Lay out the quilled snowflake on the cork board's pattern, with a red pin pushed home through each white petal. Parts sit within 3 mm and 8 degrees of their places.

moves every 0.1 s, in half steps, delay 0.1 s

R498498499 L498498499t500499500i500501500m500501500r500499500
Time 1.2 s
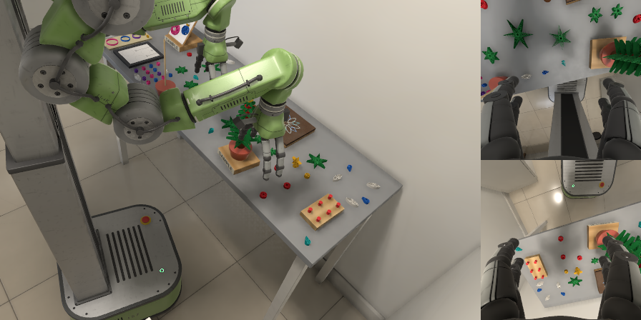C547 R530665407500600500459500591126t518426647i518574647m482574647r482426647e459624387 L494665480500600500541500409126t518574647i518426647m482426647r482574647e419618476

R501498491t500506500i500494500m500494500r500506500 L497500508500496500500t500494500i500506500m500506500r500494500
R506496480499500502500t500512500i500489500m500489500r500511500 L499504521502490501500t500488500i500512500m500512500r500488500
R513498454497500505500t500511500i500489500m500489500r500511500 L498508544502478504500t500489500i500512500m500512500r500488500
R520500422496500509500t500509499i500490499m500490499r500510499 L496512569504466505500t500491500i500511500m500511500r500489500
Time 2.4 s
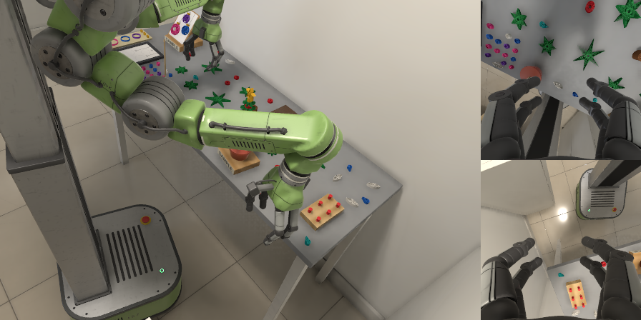C547 R529666350482598493460499591066t518454647i518537647m482537647r482463647e468614380 L481674528485599499594514470066t518545647i518463647m482463647r482537647e428619485

R452490380494500506500t500509500i500488500m500488500r500512500 L428518589502448511500t500492500i500504500m500504500r500496500
R448488382494500506500t500511500i500488500m500488500r500512500 L421518584502448511500t500498500r500498500
R444484382495498504500t500512500i500494500m500494500r500506500 L412518579502448511500t500491499i500516497m500516497r500484497
R441482382497498505500t500512500i500494500m500494500r500506500e509500465 L407518573501448513500t500497500i500501500m500501500r500499500
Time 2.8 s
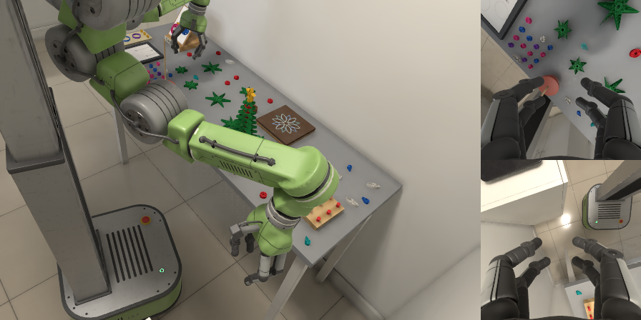C547 R518664325478597491459499591040t518467647i518524647m482524647r482476647e469612375 L465678546479597491597522508052t518537647i518469646m482469646r482531646e428620492

R441478385t500512500e510502459 L402520562501450513500t500497500i500501500m500501500r500499500
R441476385496500502500t500504499i500490498m500490498r500510498 L396522554501450513500t500499500i500493501m500493501r500507501
R445474390t500514495i500477491m500477491r500523491 L391520546498450513500
R454476398t500503499i500498499m500498499r500502499 L388522536497452512500
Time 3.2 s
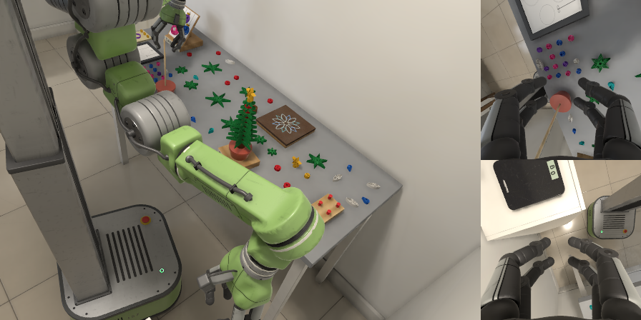C547 R506659301476597490459499591017t518479645i518513644m482513644r482487644e472611365 L443682558475595481585530543049t518534647i518468647m482468647r482532647e425621500

R466482420t500500501i500508502m500508502r500492502 L385526525497452512500
R478490445 L383528514496454514500
R488496471 L382532504494456513500
L383534493494456513500
